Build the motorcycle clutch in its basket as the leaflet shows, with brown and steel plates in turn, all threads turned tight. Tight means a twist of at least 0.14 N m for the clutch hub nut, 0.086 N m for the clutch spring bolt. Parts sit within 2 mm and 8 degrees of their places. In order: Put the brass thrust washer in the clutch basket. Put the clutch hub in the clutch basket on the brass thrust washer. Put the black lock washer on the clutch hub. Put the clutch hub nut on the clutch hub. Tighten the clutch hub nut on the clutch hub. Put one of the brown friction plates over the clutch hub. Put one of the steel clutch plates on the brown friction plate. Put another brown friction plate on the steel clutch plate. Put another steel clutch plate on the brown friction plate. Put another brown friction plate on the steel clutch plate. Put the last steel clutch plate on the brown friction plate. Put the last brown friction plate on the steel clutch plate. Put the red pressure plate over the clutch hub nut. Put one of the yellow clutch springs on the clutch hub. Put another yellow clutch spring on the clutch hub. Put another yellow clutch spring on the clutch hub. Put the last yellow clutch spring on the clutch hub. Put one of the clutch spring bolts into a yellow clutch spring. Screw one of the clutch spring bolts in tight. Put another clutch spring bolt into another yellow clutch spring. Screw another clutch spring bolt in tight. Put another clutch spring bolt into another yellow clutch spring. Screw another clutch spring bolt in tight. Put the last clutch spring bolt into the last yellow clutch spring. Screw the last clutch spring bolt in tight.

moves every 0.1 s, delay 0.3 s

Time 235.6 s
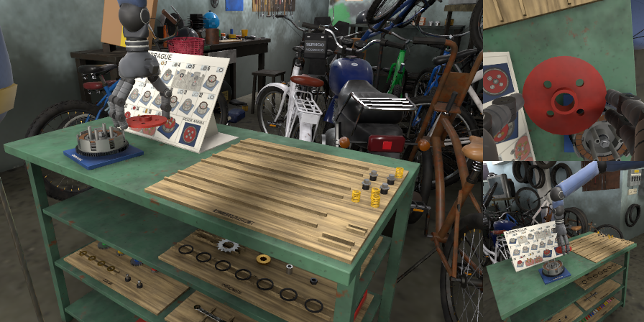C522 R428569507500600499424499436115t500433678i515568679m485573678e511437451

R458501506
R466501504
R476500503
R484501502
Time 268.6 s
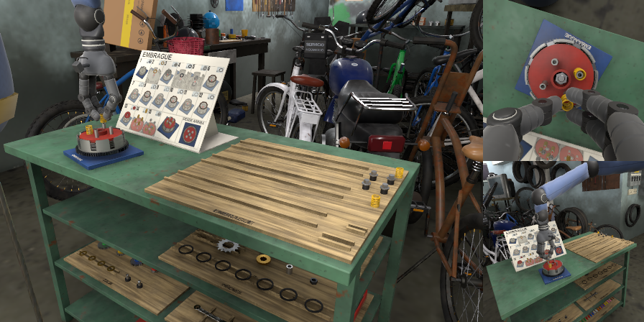C522 R398569518500600500407500537005t500487676i515513678m485515678e481443462

hold
R500499499
hold
R499499499
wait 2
R498500500
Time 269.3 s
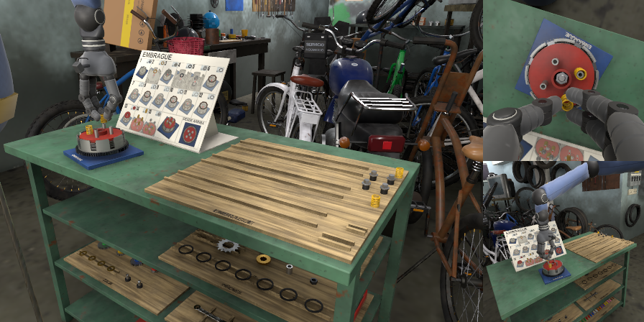C522 R398569518500600500407500537005t500487676i515513678m485515678e482443461

hold
R498501500
hold
R499501499
R499501499
R499502499
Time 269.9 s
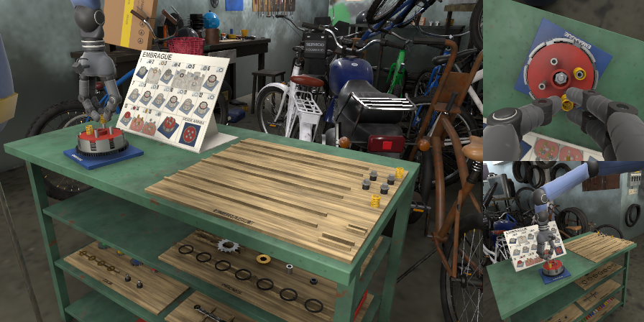C522 R398570519500600500407500537005t500487676i515513678m485515678e481444462

R499502499
hold
hold
hold
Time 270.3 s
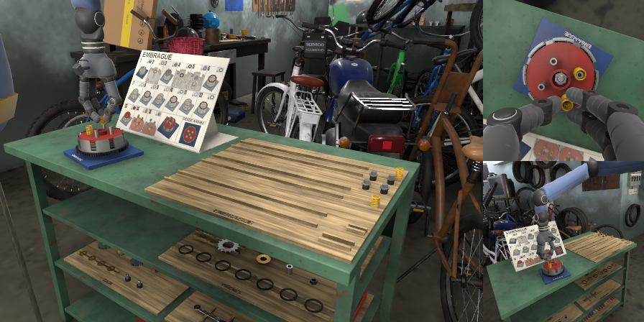C522 R398571519500600500407500537005t500487676i515513678m485515678e481444462

R499503499
R498508499
R498510499
R499508499
hold
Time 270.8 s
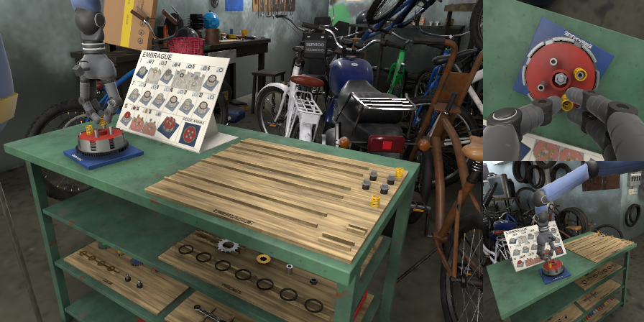C522 R398572519500600500407500537005t500487676i515513678m485515678e481445462

hold
hold
hold
Rt500504499i500496499m500496499
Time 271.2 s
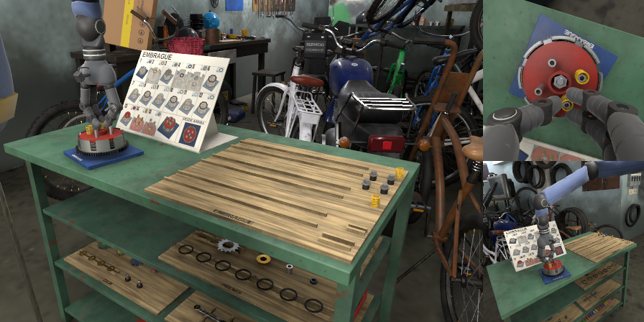C522 R398576518500600500407500537005t500487676i515513678m485515678e481448462

Rt500501500i500499500m500499500
Rt500499500i500501500m500501500
Rt500498500i500502500m500502500
R499499499t500497500i500503500m500504500
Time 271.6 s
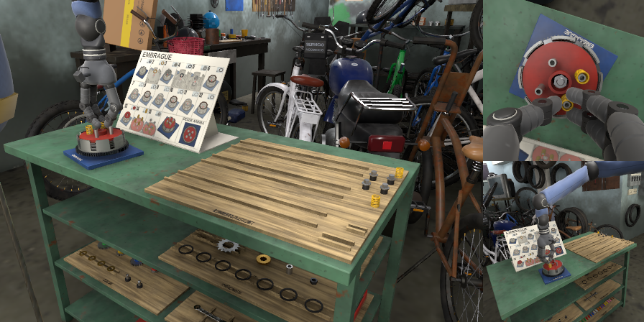C522 R398575518500600500407500537005t500486677i515513678m485515678e481448462

Rt500496500i500504500m500505500
Rt500492500i500509500m500509500
Rt500493500m500506500
Rt500495500i500505500m500502500
